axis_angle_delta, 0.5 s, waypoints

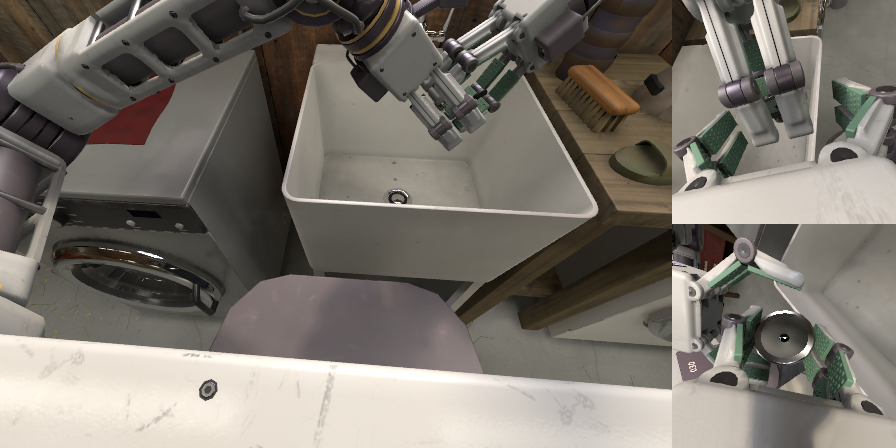R 451 -120 482, -25 66 -71, 26 -66 -70, 64. L 447 -110 475, 25 -67 -70, -94 -35 0, 112. Camera 97 4 697, 56 4 -83, 7 -100 0

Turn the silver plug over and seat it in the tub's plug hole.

right position: 0.0 0.2 0.0; gripper: 5.3
left position: 0.0 0.2 0.1; gripper: 7.2
